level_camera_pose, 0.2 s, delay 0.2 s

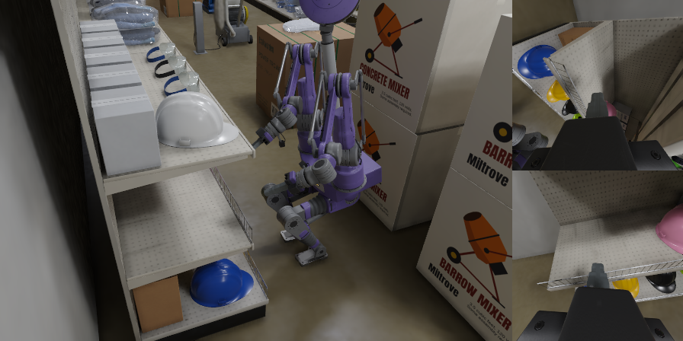R -35 916 1495, -75 60 -28, -20 21 96, 0. L 59 925 1233, -82 55 17, -57 -81 -15, 0. Camera 1559, 1 56 83, 100 -2 0
R491729624425560472480521596000 L515731558418555517443419485000

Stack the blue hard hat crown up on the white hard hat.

R494755620431566471478519596000 L514756551419556515445417513000
